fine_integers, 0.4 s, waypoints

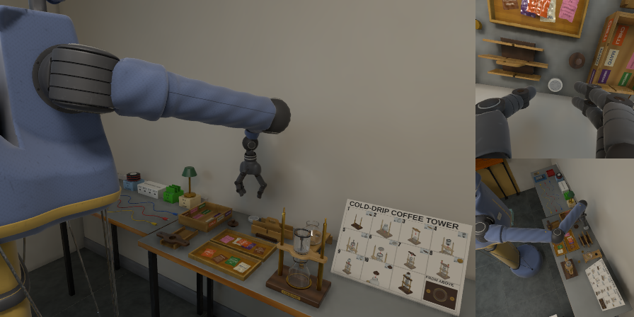R 918 41 182, 10 4 -99, -31 95 1, 68, tips 0 -46 177, 15 44 178, -15 44 178. Base. Camera -171 -949 735, 69 68 -25, 71 -70 2
91796,4099,18248,-4760,29982,347,6782,0,-4615,17654,1517,4424,17814,-1517,4411,17799,0,0,0

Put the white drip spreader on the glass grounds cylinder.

91438,3688,18659,-4743,29951,360,6826,0,-4638,17657,1517,4451,17817,-1517,4423,17798,1553,1909,-40
